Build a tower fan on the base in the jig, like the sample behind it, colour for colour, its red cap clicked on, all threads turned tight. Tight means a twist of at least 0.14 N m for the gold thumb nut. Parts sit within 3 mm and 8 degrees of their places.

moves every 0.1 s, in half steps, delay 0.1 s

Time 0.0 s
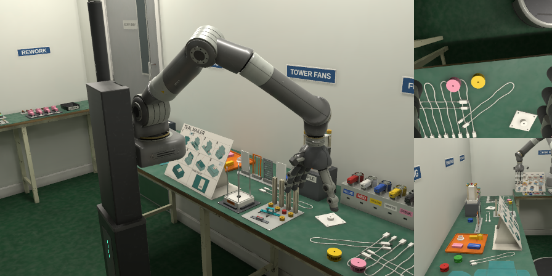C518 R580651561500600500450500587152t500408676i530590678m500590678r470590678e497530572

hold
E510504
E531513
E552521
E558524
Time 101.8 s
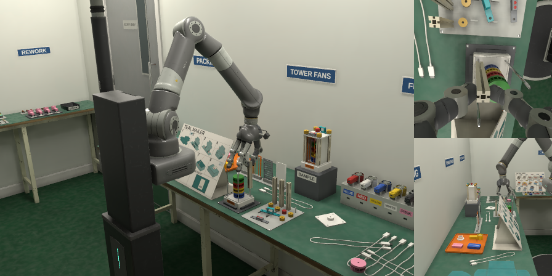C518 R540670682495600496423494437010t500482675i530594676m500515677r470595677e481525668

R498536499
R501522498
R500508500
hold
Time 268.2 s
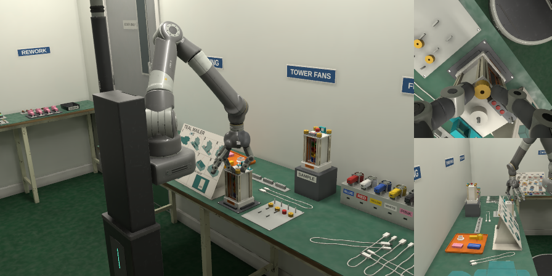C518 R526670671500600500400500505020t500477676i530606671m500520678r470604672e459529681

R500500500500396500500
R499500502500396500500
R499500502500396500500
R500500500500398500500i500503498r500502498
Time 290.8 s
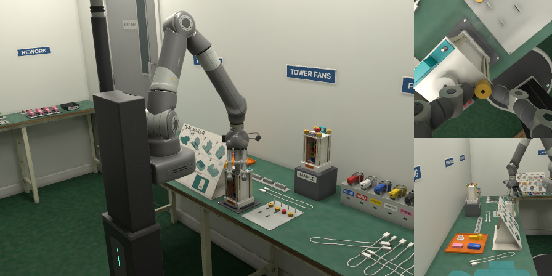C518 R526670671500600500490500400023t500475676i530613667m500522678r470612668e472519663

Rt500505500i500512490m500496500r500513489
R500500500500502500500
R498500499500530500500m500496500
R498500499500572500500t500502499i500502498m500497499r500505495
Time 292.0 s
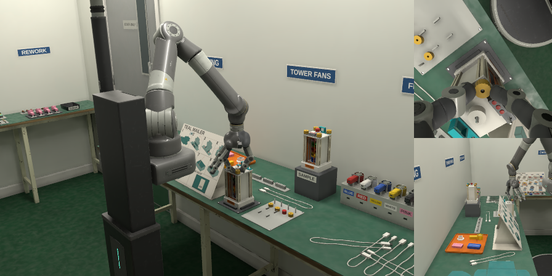C518 R526670671500600500400500507017t500479676i530608670m500518677r470610669e459529680

Ri500494504r500497502
R499500497500500500500t500508497i500494503m500490496r500497502
Ri500498501m500489496r500498501
Ri500499500
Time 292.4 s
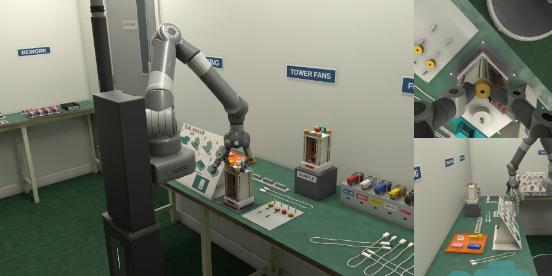C518 R526670671500600500401500514017t500478676i530602673m500519677r470605672e457531683

Ri500497501r500499500
Rt500509497r500498501
Ri500496502r500497502
Rt500505498i500499501m500493498r500498501
Rt500501500i500501499m500499500r500501500
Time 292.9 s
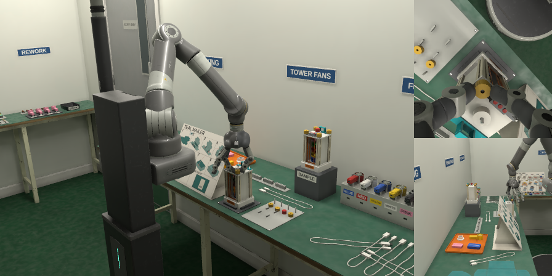C518 R526670671500600500401500514017t500478676i530599675m500519677r470603673e457531683

R500498500500482500500t500499500i500502499m500501500r500502499
R500500500500442500500t500498500m500502500
R501500498500410500500e535464455
R501500498500398500500r500500499
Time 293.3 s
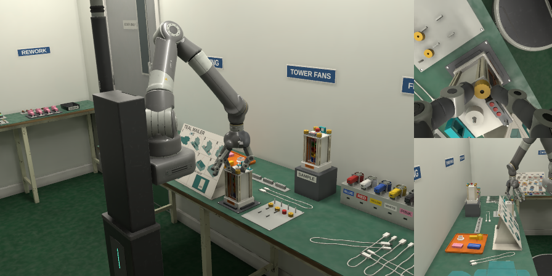C518 R526670671500600500401500484021t500476676i530601674m500520677r470601674e459528680

R500498500500396500500r500499500
R499498502500398500500r500499500
R499500502500398500500r500507496
R500500500500396500500
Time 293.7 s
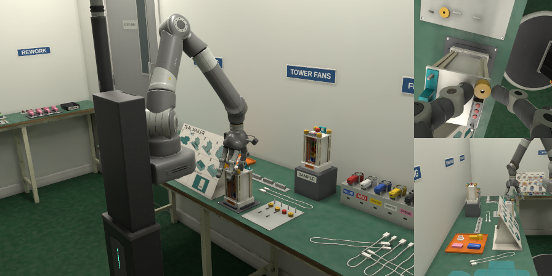C518 R526670671500600500435500424022t500476676i530601674m500521677r470595678e467522670

R500500500500412500500i500508495r500511494
R500498500500456500500t500499500i500514491m500501500r500514491
R500498500499490502500r500512492
Ri500508495
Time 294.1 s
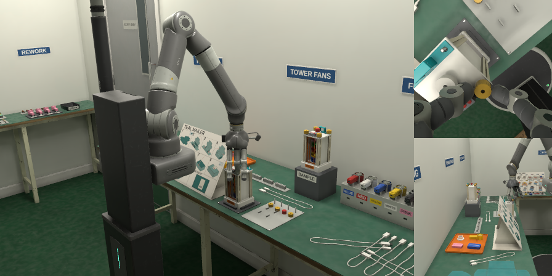C518 R526670671500600500490500401023t500476676i530610668m500521678r470607671e471519663

Ri500504497
Rt500505500i500511491m500496501r500515488
R498502499r500515488
R498502499502518501500t500505500m500496500
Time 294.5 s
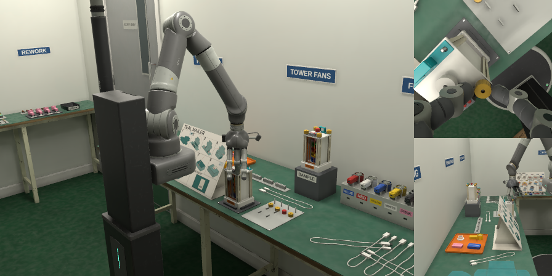C518 R526670671500600500489500401021t500477676i530620661m500521678r470617664e471519663

R500502500500558500500t500502499i500501499m500496498r500504496
R500502500500590500500t500505497i500494505m500490495r500497502
R500500500501602498500t500508496i500493506m500487494r500492506
R500500500500604500500i500492506r500492506
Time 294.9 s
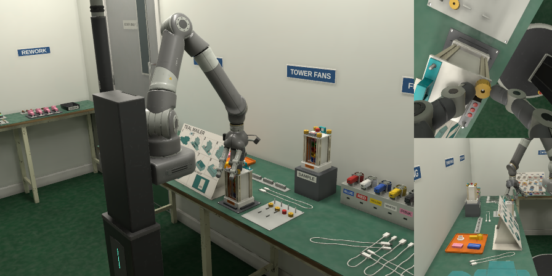C518 R525670671500600500443500418017t500478676i530621660m500519677r470621660e469521667

R501500498500604500500t500510497i500492506m500487496r500492506
R501498498498604499500i500492506r500492505
R499498497498604499500i500492505r500492505
R501500498500586500500t500509497i500492505m500487495r500492505e472528537
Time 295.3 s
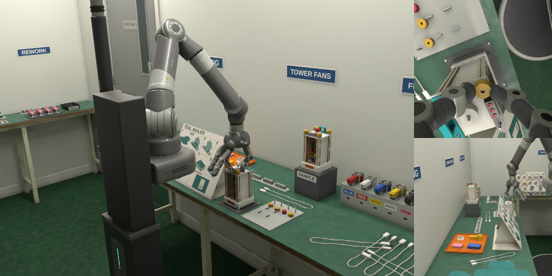C518 R525670671500600500401500484017t500479675i530612667m500518678r470611667e461526677

R501500498500544500500i500492505r500492505
R501500498500512500500i500492505r500492504
Rt500508497i500492504m500489495r500492504
R498500499t500509497i500493503m500487495r500493504
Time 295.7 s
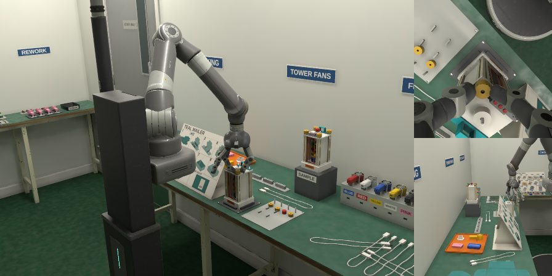C518 R526670671500600500401500515017t500479676i530602673m500518678r470602672e457530682

Rt500506498i500498501m500492497r500498501
Rt500501500i500504498m500499500r500503499
R498498499499482502500t500499500i500505498m500501500r500505497
R498498499499442502500t500497500m500503500
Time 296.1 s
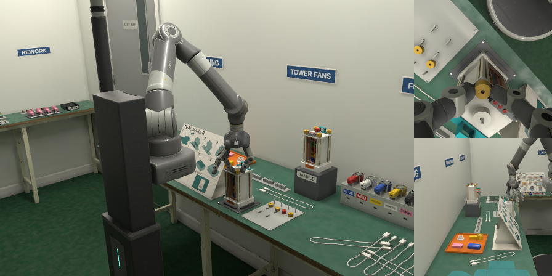C518 R526670671500600500401500512018t500478676i530600674m500519678r470600674e457530682

R501500498500410500500
R501500498500398500500
R500500500500396500500
R499500502500396500500
